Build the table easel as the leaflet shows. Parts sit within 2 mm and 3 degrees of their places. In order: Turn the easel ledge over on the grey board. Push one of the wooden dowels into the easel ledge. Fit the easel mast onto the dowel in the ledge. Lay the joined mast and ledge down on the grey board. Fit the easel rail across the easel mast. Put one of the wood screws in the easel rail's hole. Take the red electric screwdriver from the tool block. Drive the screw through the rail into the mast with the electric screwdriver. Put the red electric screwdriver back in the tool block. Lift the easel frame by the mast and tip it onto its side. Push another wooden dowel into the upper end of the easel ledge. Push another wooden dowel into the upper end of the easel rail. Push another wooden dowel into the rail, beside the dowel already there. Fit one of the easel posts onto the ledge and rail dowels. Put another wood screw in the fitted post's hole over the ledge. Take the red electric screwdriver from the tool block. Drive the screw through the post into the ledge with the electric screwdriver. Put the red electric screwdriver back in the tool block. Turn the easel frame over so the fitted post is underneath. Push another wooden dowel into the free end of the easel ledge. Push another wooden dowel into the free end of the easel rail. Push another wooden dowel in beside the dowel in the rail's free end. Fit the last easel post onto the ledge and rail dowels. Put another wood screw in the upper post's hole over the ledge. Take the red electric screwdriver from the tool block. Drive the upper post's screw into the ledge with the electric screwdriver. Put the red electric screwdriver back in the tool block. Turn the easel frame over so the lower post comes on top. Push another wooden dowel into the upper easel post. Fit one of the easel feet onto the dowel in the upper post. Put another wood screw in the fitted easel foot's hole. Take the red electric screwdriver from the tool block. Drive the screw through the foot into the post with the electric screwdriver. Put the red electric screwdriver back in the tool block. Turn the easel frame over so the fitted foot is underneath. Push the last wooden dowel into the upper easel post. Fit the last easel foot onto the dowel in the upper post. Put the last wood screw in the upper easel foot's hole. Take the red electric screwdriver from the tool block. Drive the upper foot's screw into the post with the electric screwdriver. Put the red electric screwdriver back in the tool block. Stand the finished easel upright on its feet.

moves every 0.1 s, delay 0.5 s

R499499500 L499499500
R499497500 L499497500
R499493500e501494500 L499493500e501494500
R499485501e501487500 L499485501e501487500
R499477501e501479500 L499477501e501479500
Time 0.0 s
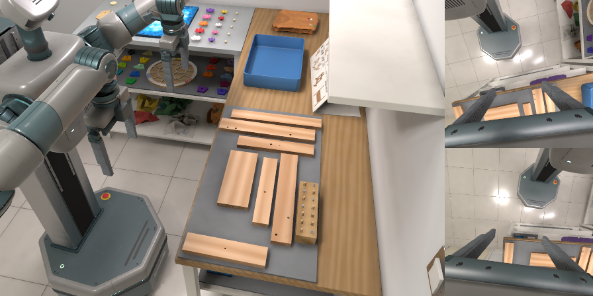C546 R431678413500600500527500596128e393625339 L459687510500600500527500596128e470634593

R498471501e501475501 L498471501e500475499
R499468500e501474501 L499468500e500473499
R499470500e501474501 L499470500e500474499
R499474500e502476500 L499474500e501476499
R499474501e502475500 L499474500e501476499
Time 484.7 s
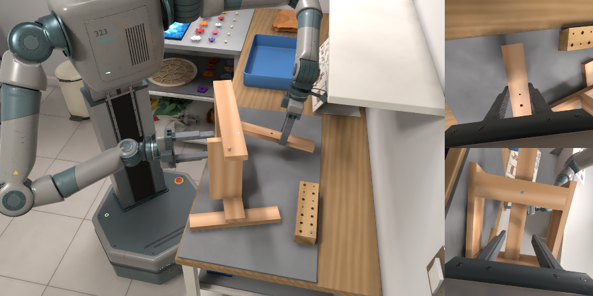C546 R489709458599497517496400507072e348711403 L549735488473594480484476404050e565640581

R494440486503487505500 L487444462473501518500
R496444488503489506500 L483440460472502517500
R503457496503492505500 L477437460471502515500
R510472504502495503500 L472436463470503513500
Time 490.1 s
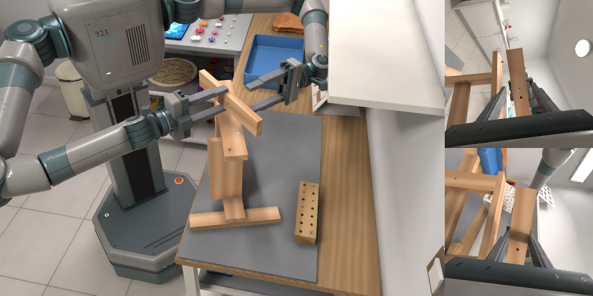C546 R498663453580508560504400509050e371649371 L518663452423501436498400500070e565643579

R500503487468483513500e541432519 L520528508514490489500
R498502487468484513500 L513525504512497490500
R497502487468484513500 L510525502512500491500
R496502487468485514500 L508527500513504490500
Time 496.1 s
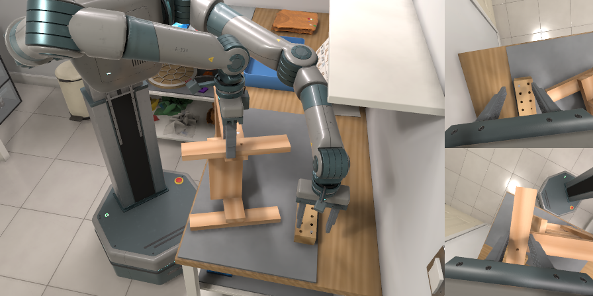C546 R501677417500600494489506599050e422583402 L561735395500600500402500520070e549652479

L498506502500500500460
L499506502500500500487
L499508502
L499510502
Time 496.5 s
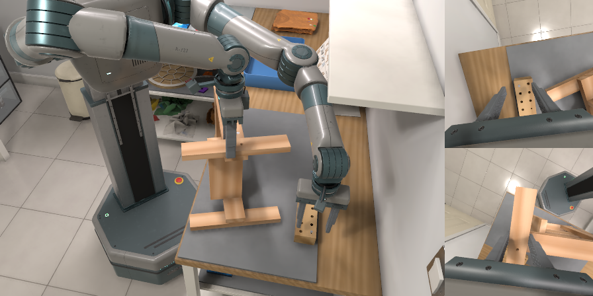C546 R501677417500600494489506599050e422583402 L561734395500600500402500520058e549652479

L498513502
L498513501
L498510501
hold
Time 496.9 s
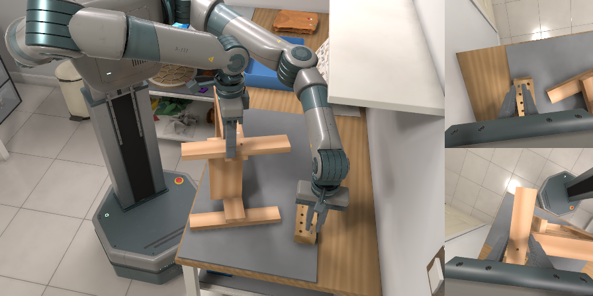C546 R501677417500600494489506599050e422582402 L561737396500600500402500520016e549654479

hold
hold
R498498501500500500516 L499498501500500499483
hold
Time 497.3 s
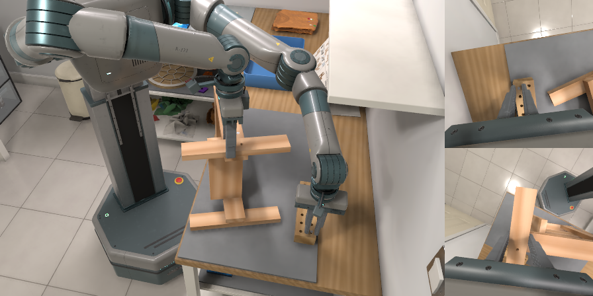C546 R501677417500600494489506599050e422582402 L561742396500600500402500520016e548656479

hold
L498498501500500500500
R499498500 L498496501
R499488501e500496503 L498480500
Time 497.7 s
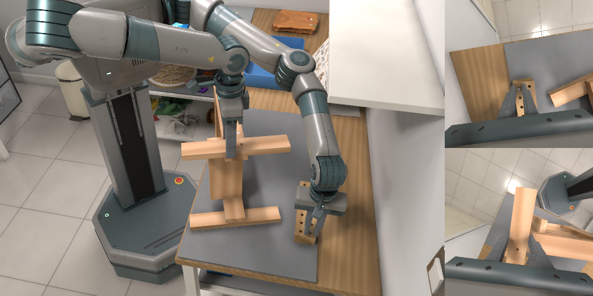C546 R501677417500600494489506599052e422582402 L561743396500600500402500520006e548657479

R498476503501499498500e494491502 L497463501501501501500
R496467509507499490500e472490487 L490456502507504501500
R492465517515499481500e448498469 L480460504513507501500
R486470523522500475500e431509455 L466463504518510501500
R480477527526501473500e426522452 L457462503520510501500
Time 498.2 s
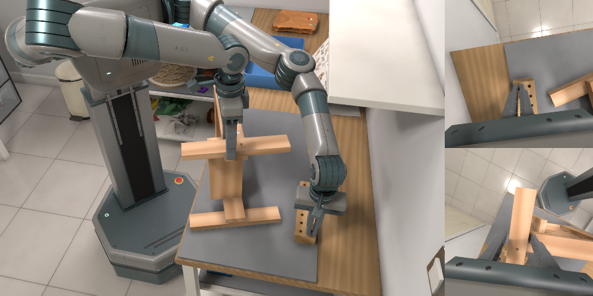C546 R501677417500600494489506599066e422582403 L561742396500600500402500520006e548656479

R477486532529503475500e428536452 L451459503519510501500
R476493536530504477500e432548455 L450457505517508500500
R476503538532506479500e437559459 L451455506514507500500
R475511537532507481500 L452453506512505500500e471473475
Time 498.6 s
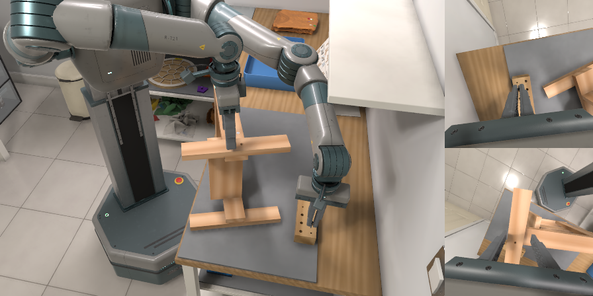C546 R500667421513599504488498599066e408579395 L558729397499600509403497525006e545648473

R474521536533509483500 L454451506510504500500e473462479
R475529534533511486500 L456448506508502500500e475453481
R477536531532513488500 L460445508506500499500e479448488
R480540529530514490500 L465443510504498499500e482446494
